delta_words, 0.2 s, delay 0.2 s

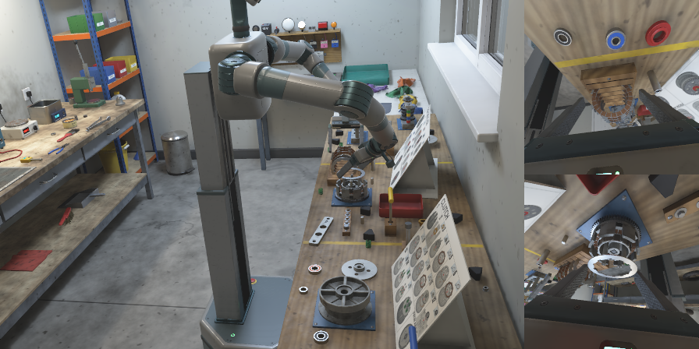R 280 830 1872, -41 71 57, -82 -1 -58, 111. L 306 864 2192, -14 71 -69, 98 0 -20, 128. Base. Camera 953, -4 40 92, 100 10 0

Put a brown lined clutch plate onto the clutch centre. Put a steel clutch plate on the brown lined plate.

R right 1 down 23 near 1 tipaway 0 close 11 L left 3 down 15 near 15 B500500500
